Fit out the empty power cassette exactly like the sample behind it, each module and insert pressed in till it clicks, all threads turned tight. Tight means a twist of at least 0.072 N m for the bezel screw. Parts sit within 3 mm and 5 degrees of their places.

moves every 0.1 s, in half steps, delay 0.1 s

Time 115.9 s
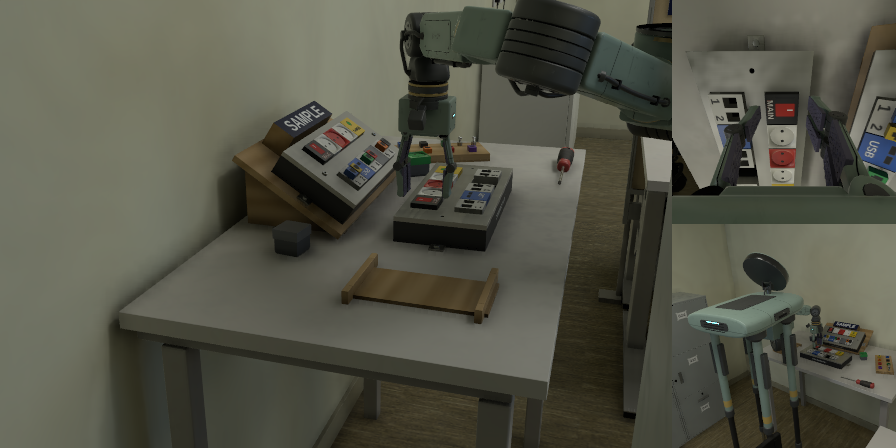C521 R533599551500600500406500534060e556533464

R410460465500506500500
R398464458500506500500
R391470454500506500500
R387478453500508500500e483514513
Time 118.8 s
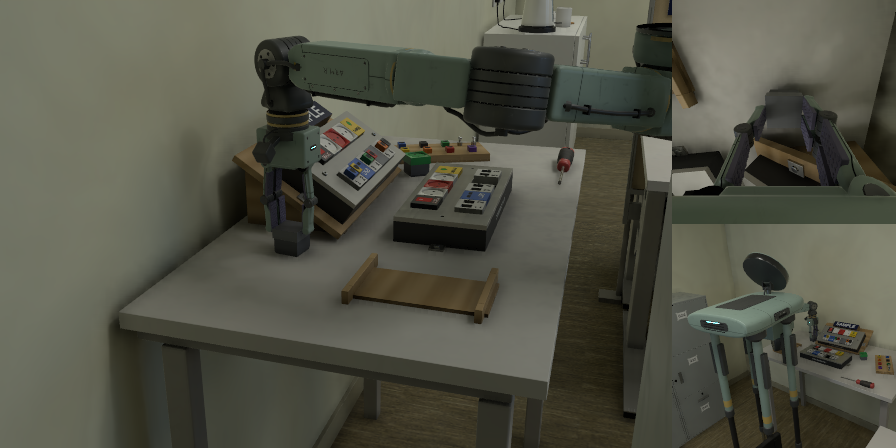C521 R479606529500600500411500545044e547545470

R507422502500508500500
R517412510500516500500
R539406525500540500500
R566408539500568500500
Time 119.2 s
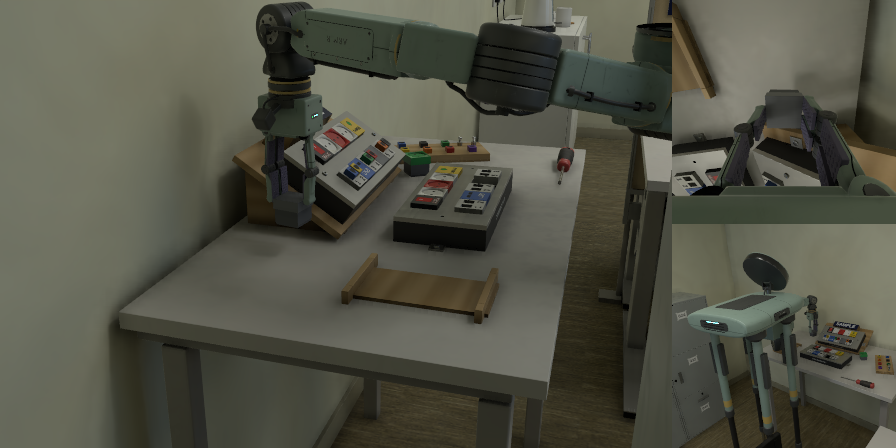C521 R480592530500600500414500550044e549538471

R588428552499590498500e511480495
R600450559499602498500e507496494
R605472562499606498500
R607484561499610498500
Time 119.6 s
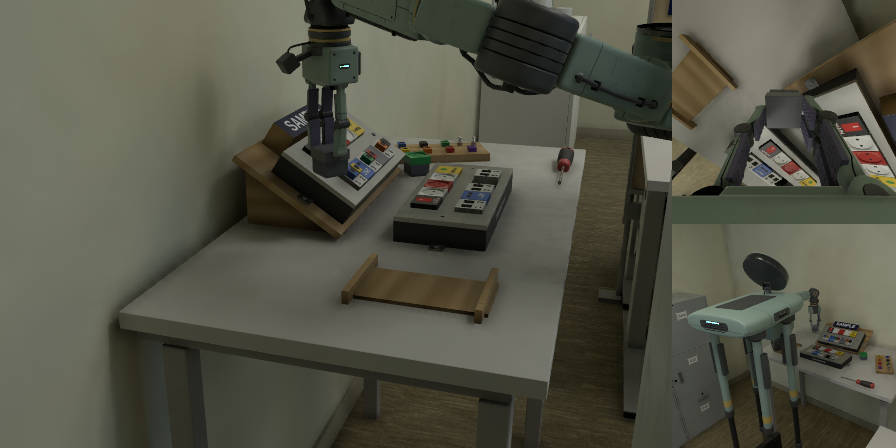C521 R497576540499600500457499590044e551533470

R607496561499610498500
R605504562499608498500e493494512
R605512564499608498500e488496518
R605516564499608498500
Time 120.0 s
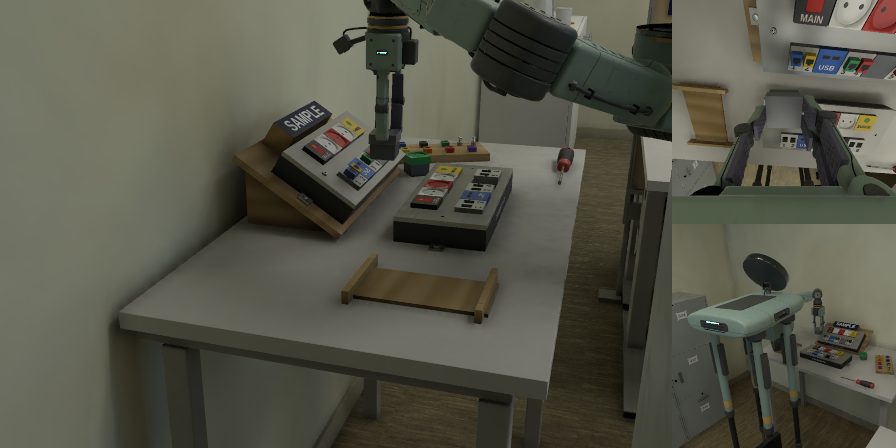C521 R519575553499600500534501594044e551533470

R605524564501608496500e468524535
R605528562501608496500e473504540
R605534562501608498500e468506554
R602538560499604498500
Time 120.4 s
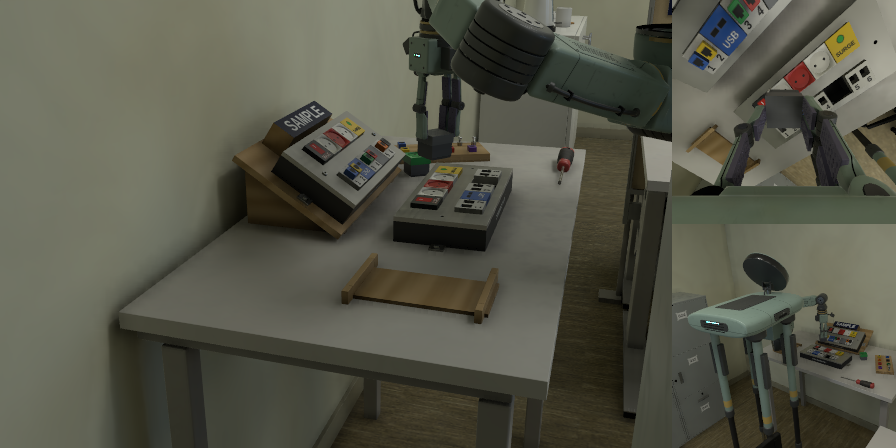C521 R541579566500600500591501542044e545535477

R585542550501586498500
R566540539501566498500
R544534526502546499500
R527526516500526500500
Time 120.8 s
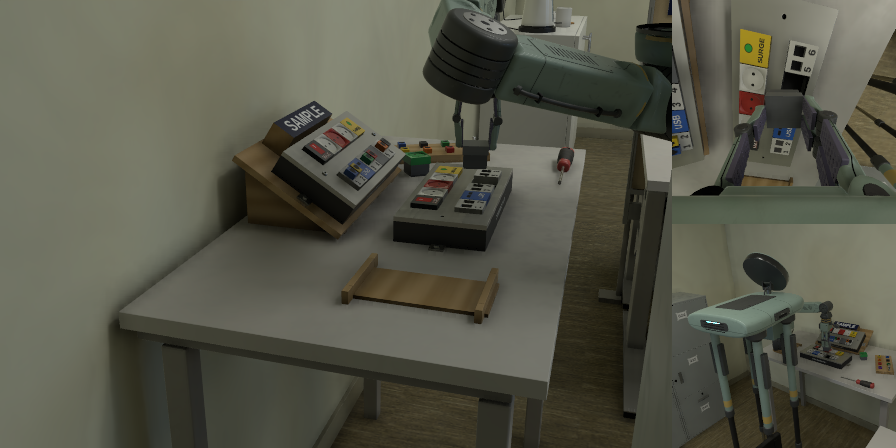C521 R560587576500600500598500479044e538539490

R515520509499514498500
R505516503
R500510500502502499500
R500506500
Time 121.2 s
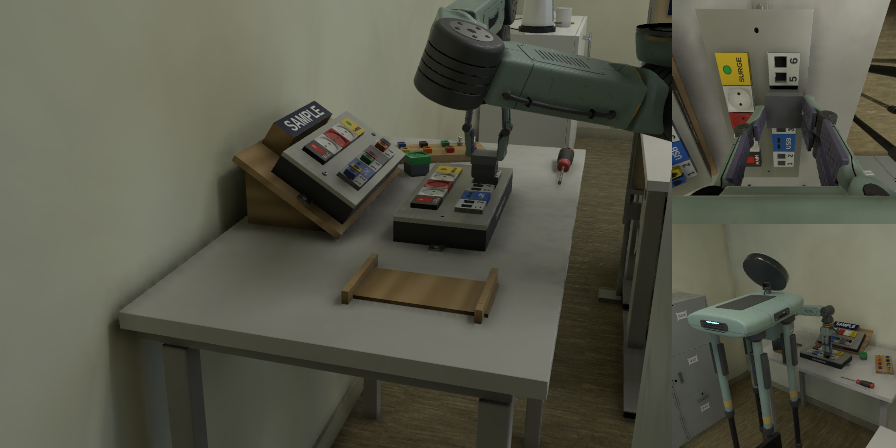C521 R563592579500600499594500467044e536542493

hold
hold
hold
R500512500
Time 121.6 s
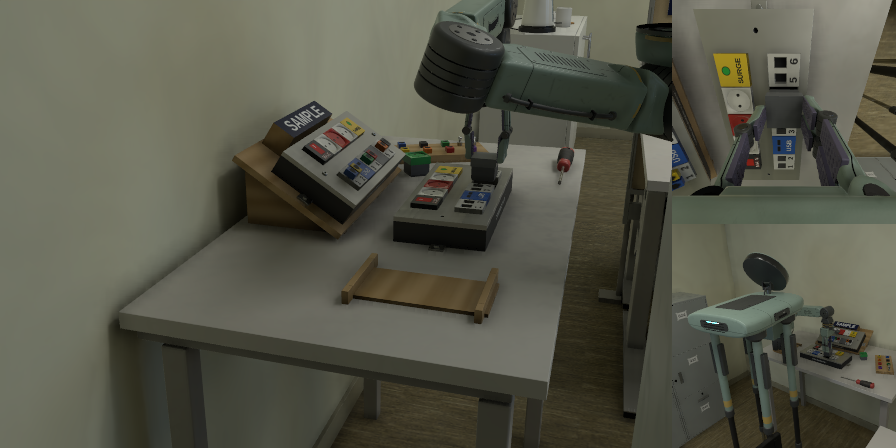C521 R563593579500600500594500466044e536543493

R500526500500498500500
R500534500
R500536500500500500500
R500536500
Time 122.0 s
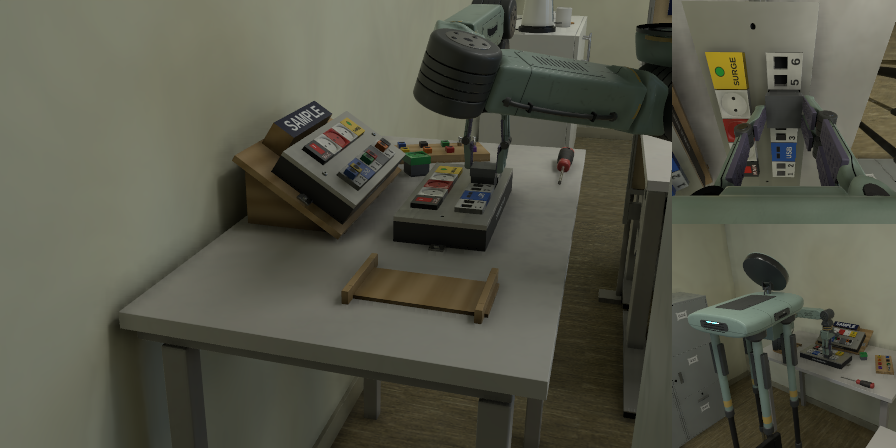C521 R563598579500600500594500467044e536545493

R500538500
R500532500
R500526500
hold
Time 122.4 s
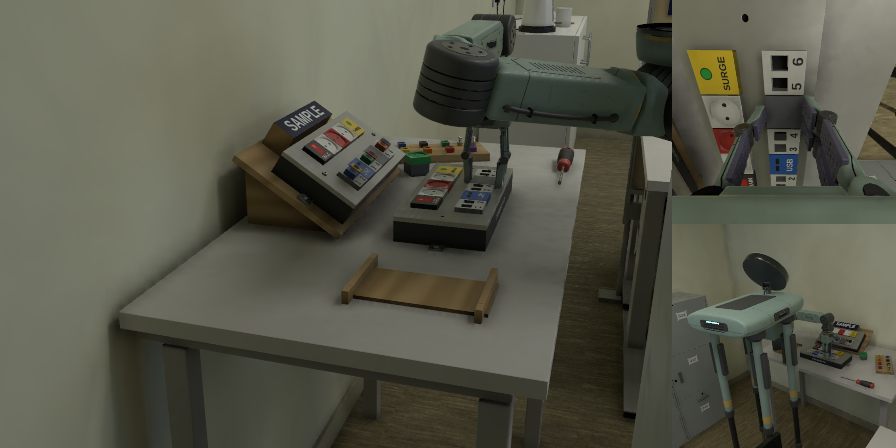C521 R563604578500600500594500467044e535548493

R500522500
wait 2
R500508500
R500496500
R501494502
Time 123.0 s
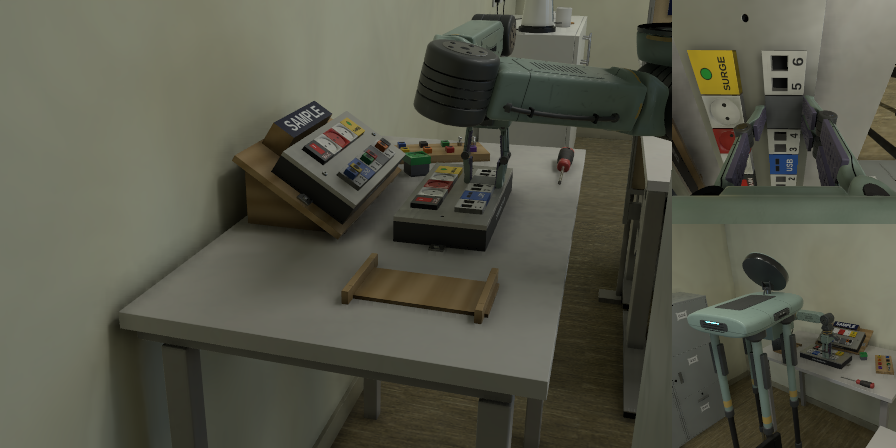C521 R563604578500600500594500467044e535548493

hold
hold
R500496500500500500510
R500498500
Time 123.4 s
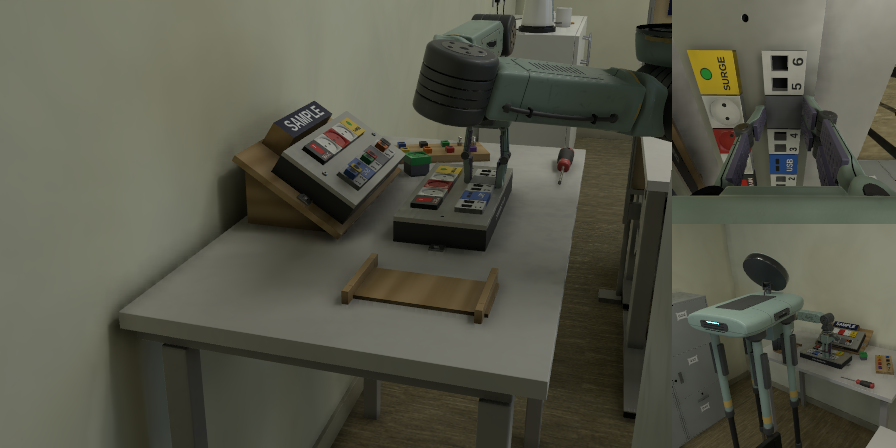C521 R563604579500600500594500467045e535547493

R500500500
hold
hold
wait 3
R499484504500502500482
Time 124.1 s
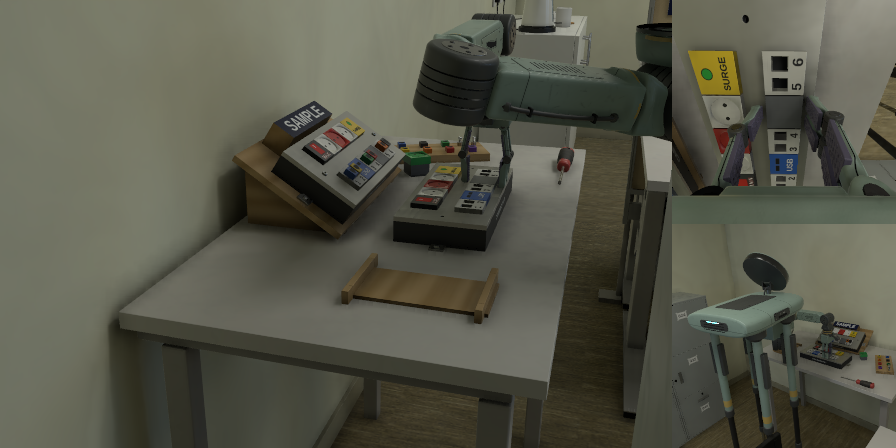C521 R563604579500600500594500467054e535547493

R499470513500506500500
R498468540500516500500
R496474573500528500500
R496480604500542500500e478498613
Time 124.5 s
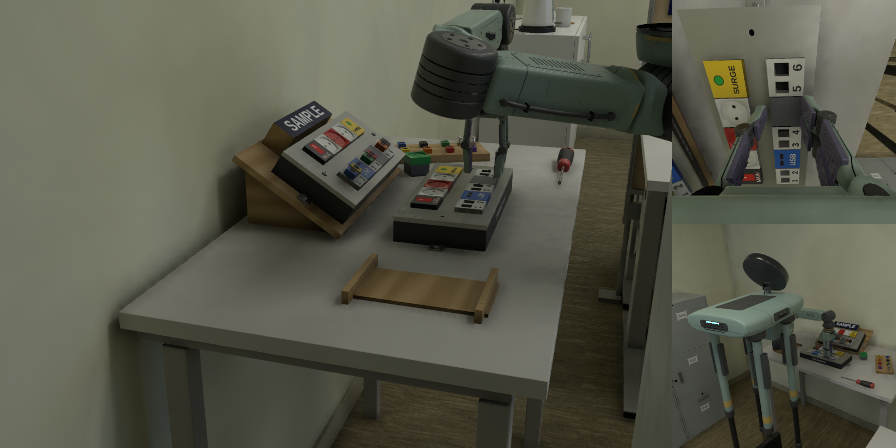C521 R563599582500600500592500462039e534545497

R496486621500550500500e481506627
R496492629500554500500
R494496628500552500500
R495500632502554501500
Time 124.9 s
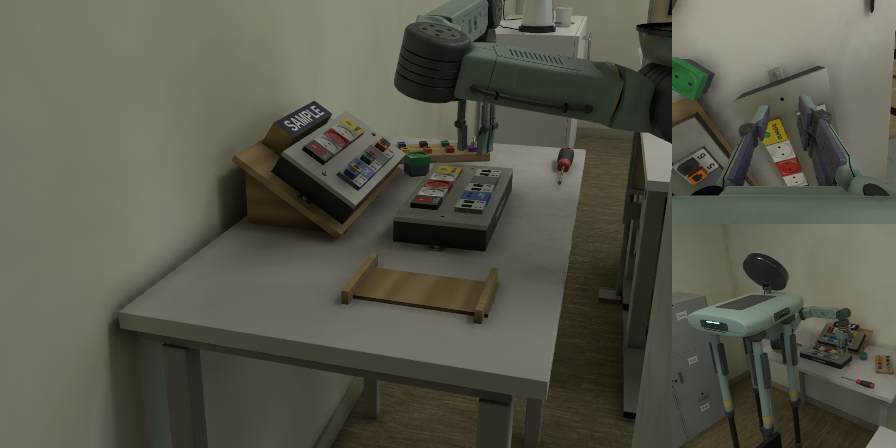C521 R562596606500600499574499433036e531545523

R495504632502554501500
R493508634502554501500
R493510632502554501500
R493516624502552501500
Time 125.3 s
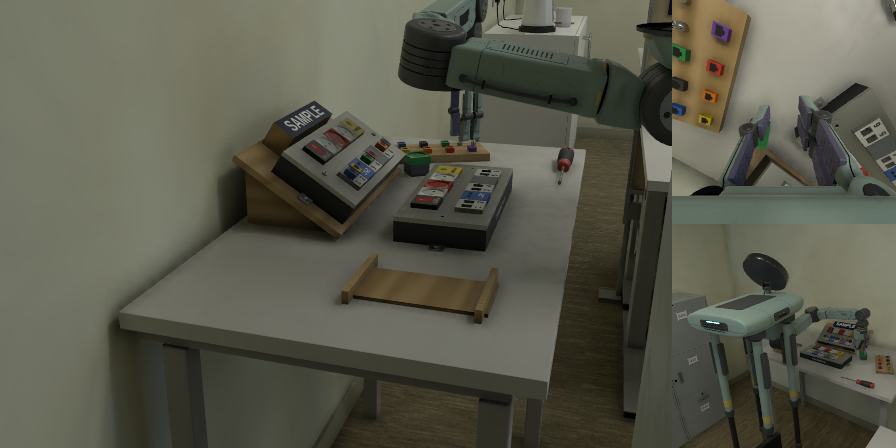C521 R561596634501600499543499410036e535546549

R496520611502546501500
R496526582502534501500
R495528553502522501500
R494524524502510501500
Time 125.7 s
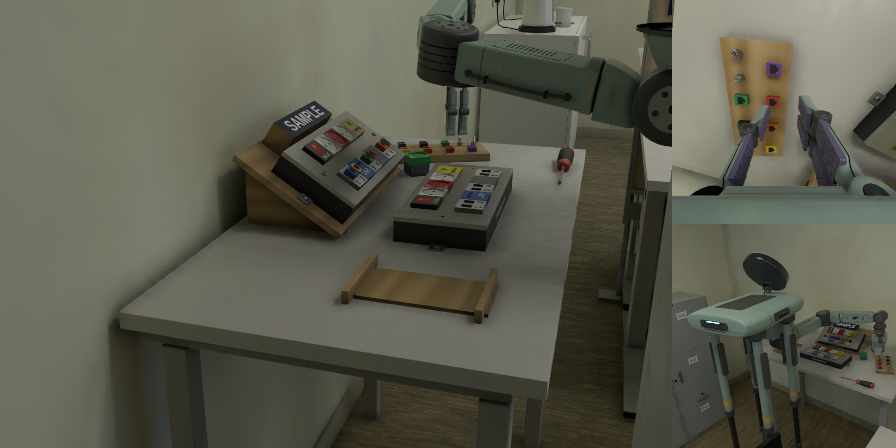C521 R560600657501600499512499401036e544549569

R498516509
hold
hold
hold
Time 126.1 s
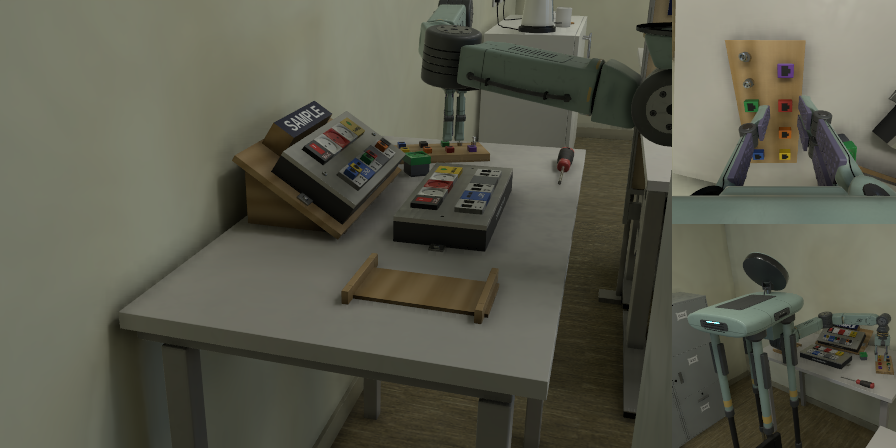C521 R560603660500600499507499400036e545551572

R498516499502498499500
R497532497502496499500
R497536497500494500500
R500526500500496500473
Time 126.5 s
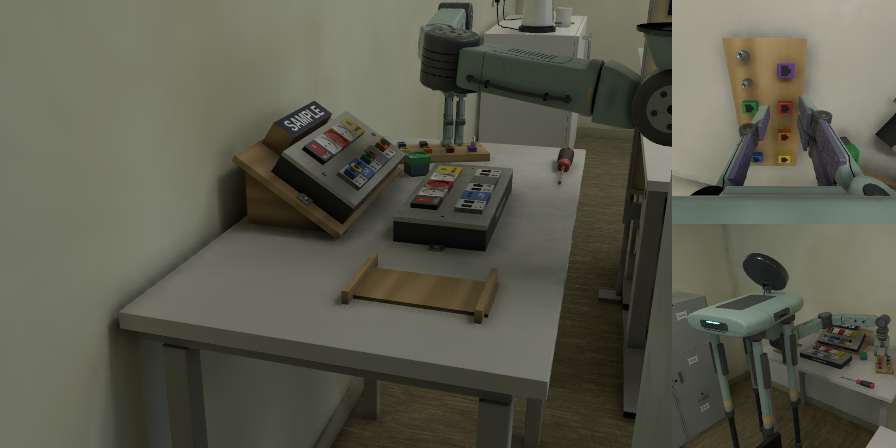C521 R559606660500600500508500400036e544552571

R500514500
hold
hold
hold
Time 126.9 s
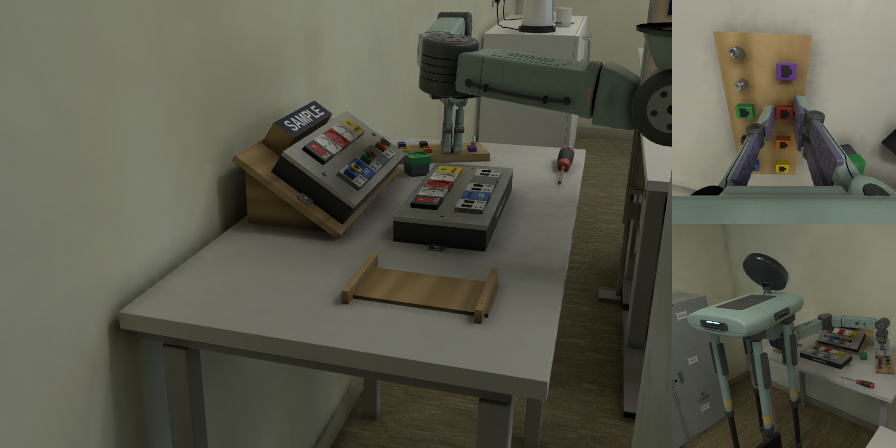C521 R559610660500600500510500401021e544554571

R500480500
R501460496
R501452473500492500500
R500458444500480500500
